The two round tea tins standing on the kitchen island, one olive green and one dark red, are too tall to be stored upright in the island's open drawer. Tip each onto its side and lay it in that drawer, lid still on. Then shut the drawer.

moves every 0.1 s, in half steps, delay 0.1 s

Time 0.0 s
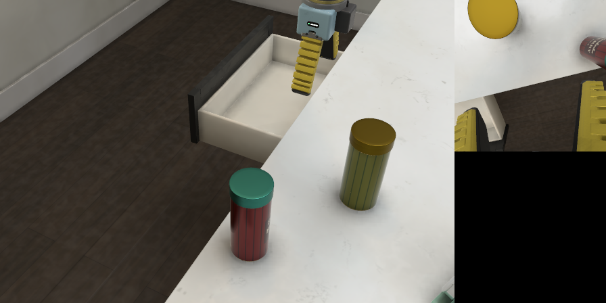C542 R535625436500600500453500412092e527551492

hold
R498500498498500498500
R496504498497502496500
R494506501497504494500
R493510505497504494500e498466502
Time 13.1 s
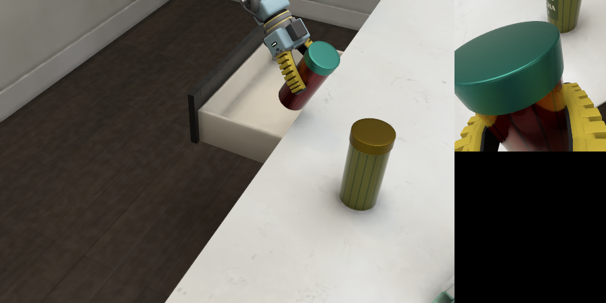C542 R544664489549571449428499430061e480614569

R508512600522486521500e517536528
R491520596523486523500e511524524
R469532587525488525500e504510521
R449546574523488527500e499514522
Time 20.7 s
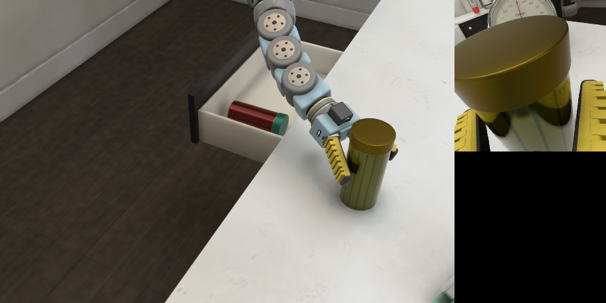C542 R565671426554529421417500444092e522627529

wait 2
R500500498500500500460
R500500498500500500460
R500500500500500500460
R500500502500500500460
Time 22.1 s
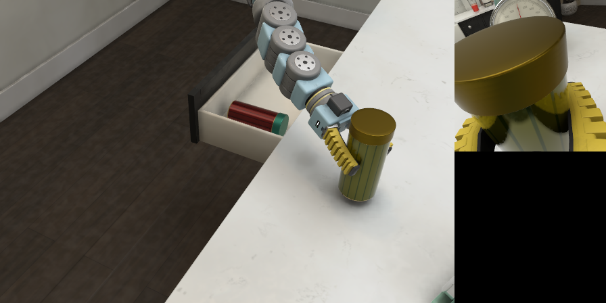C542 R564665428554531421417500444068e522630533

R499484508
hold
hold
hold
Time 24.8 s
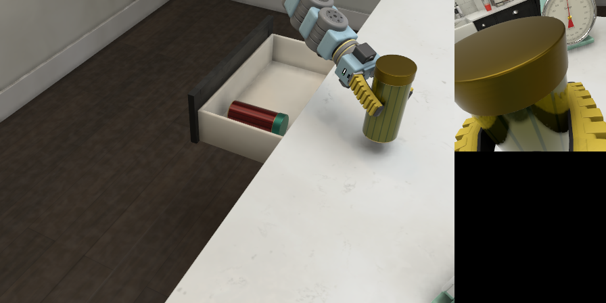C542 R582661464554529421417500444068e540632571

R461504570517492512500
R459504578520490515500
R454504583522486517500
R453506589524486517500
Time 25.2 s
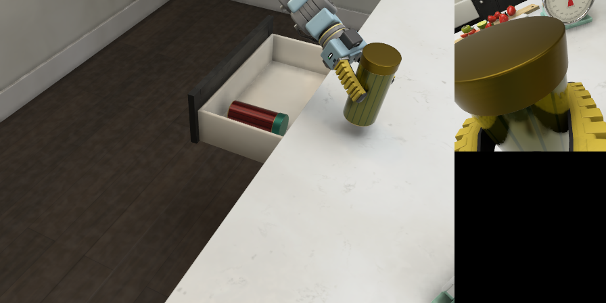C542 R574661478553545428420499440068e532635581

R449508591524486517500
R449508593524484519500
R449510591526484519500
R451516593526486521500
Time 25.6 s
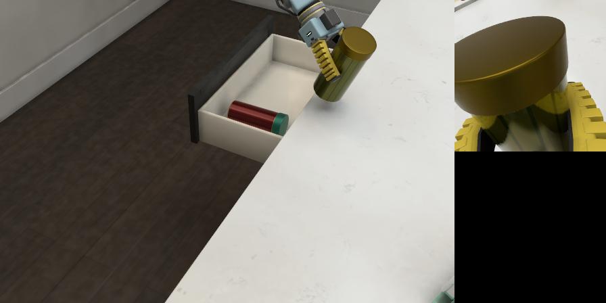C542 R563662498551563442426499433068e520634591

R455520593524486521500
R457526592524486521500
R461532592524486521500
R463540594524488521500
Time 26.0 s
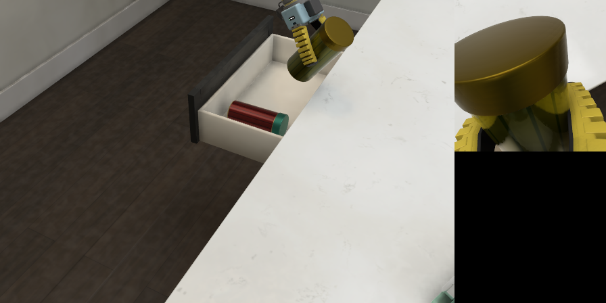C542 R553666519544579458432499426068e512632599

R465544592519488522500
R467548591519488522500
R469550591520488520500e469492539
R469550591519488522500e458478535
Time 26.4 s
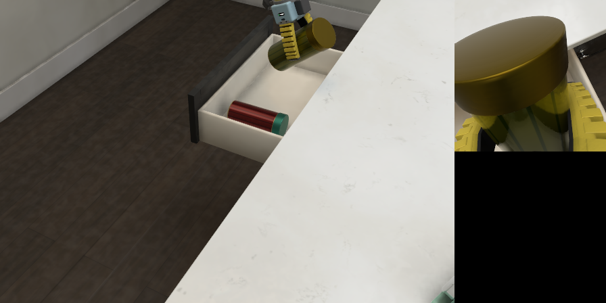C542 R546674536534589471438499422068e507633609

R469556587519490524500e470482531
R474564583521490525500
R477572576521490527500
R482578564519492530500
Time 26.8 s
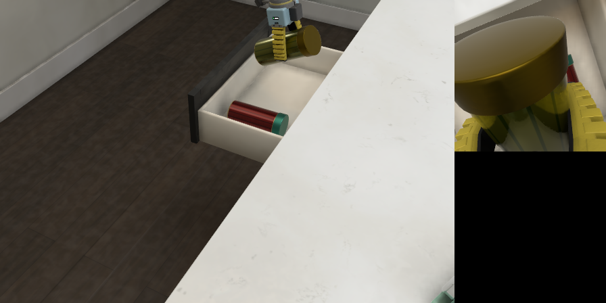C542 R538688558518598488445500416068e501630616

R490582553519492530500
R497582538517494528500
R501584524515496528500
R502588518513496526500
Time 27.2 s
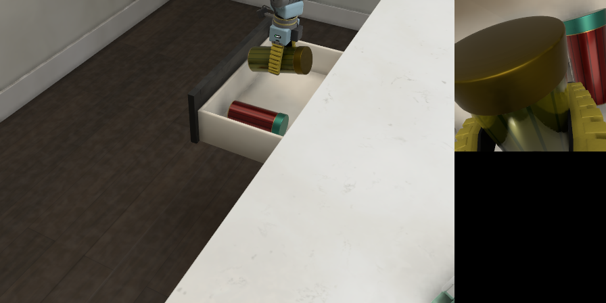C542 R536707570496600503450501413068e508636616

R502590514510496521500
R503590510506496519500
R501576506504498515500
R504556502
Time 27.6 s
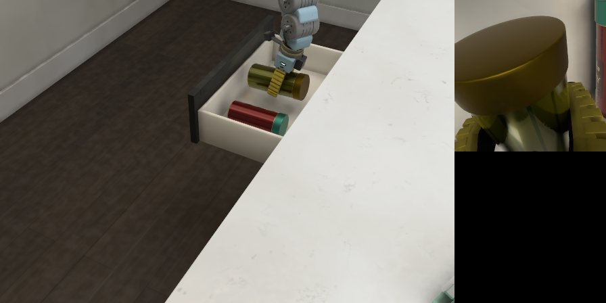C542 R536729573479597512452501412068e521645611

R500538502500498504500
R500528502
R504516498
R500506500
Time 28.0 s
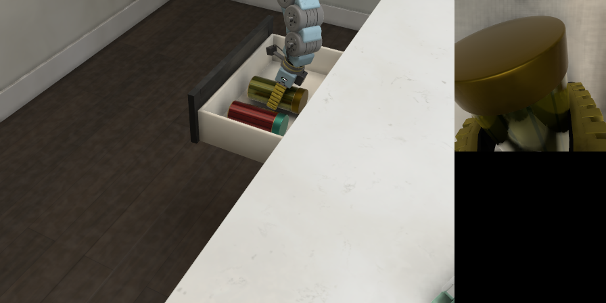C542 R536738574475596514453501412068e528649609

hold
hold
R500506500500500500520
hold
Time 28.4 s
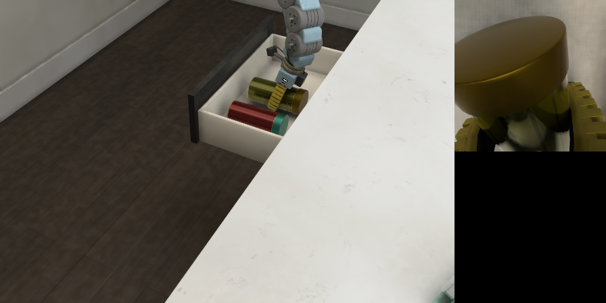C542 R536739574475596513453500412068e528649609

hold
hold
R502484498
R502456498
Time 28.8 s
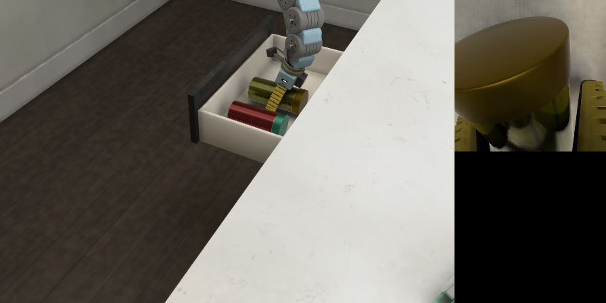C542 R536739574475596513453500412092e528650609

R498432498498502498500e462466501
R496418502497502492500e445456507
R487414507497500488500
R481422510494500485500
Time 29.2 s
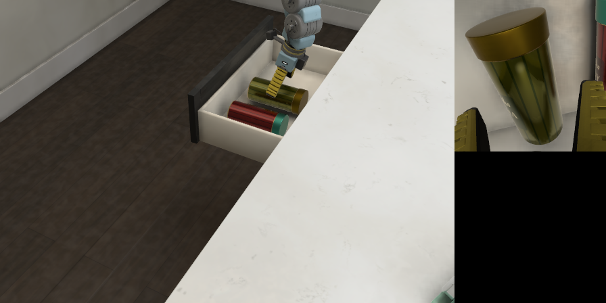C542 R536723574479597510453499412092e520643611

R476430513494500483500
R470440519494500481500
R468450516492500481500
R468456518492500481500
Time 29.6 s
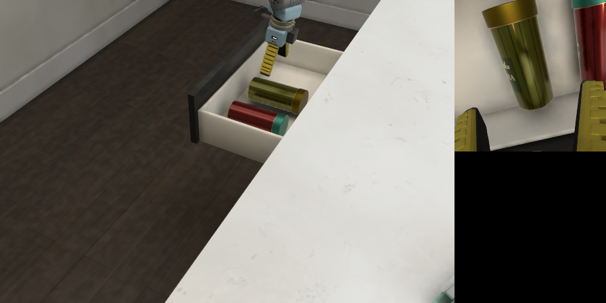C542 R530708577492600503453499412092e505634619

R465458520492500479500
R457464523490500479500
R446472528490500479500
R444478534490500479500
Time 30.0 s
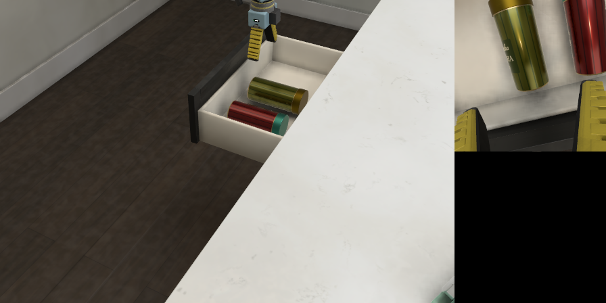C542 R523700581504600497453499412092e493627632

R431484540488502478500
R416494548489500476500
R409512550489500476500e476514596
R412530546487502476500e502554587
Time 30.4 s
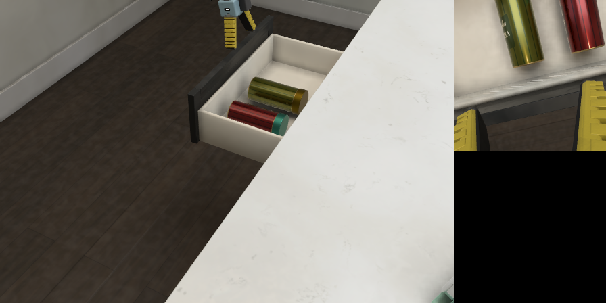C542 R505696590523597488453500412092e482621651

R431554538487502476500e515574558
R450574528488500478500e515570528
R474574517492500485500e513556508
R487560509493500491500
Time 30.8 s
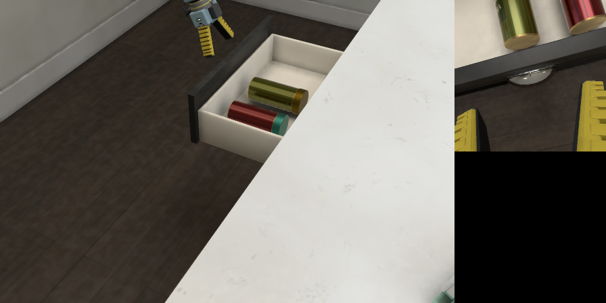C542 R491710598540589479453501412092e483635663

R496536502
R498514500
hold
hold
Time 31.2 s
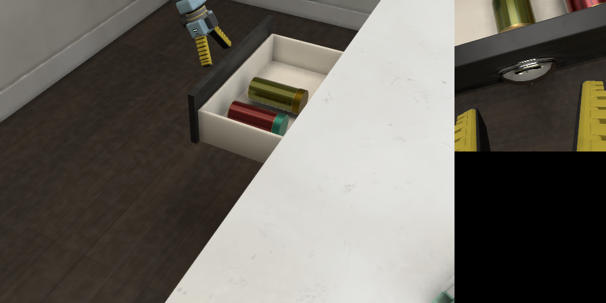C542 R490716598543588477453500412092e485641663

R522500488498500498500
R541500479497500494500
R541498481
R526498485498500496500
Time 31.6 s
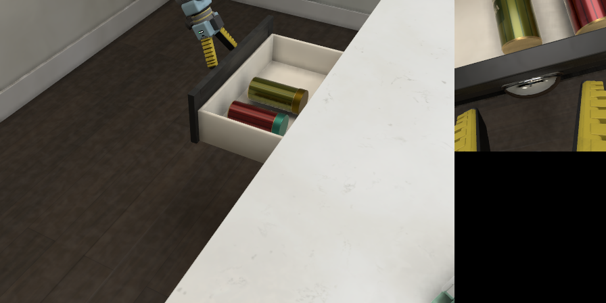C542 R496716595545586476453500412092e486642662

R522500486
R522500486497500496500
R528500485497500496500
R537500480497500494500
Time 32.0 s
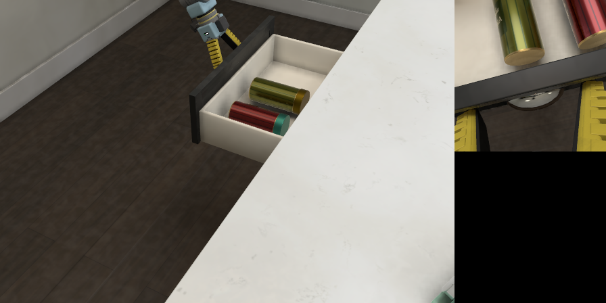C542 R500716593547585475453500412092e488644661

R543500477497500494500
R549498474495500491500
R560498469493500489500
R567498464493500489500
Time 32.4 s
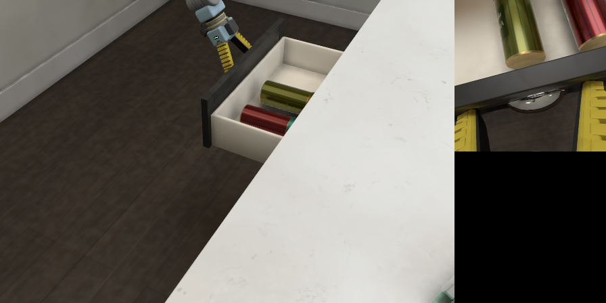C542 R508716589550582473453500412092e492646659

R575498459493500487500
R580496455491500487500
R582496455491500487500
R584496456492500485500
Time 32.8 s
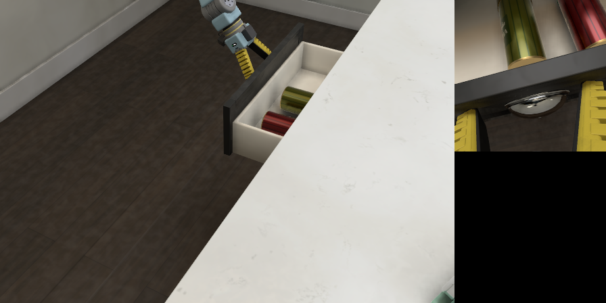C542 R525716580559575469453500412092e498651654

R584496454492500485500
R584496454491500487500
R582496455491500487500
R582496455490500485500
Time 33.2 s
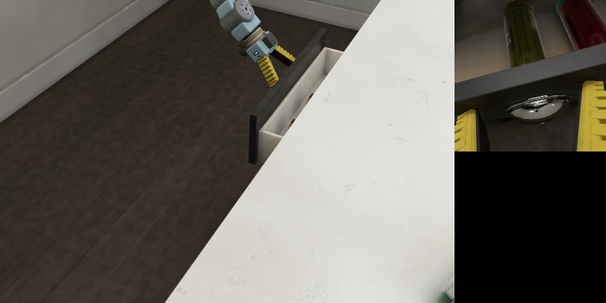C542 R543716571566566465453501412092e507656648

R582494455490500487500
R582494455491500487500
R577496459493500487500
R569496464493500489500
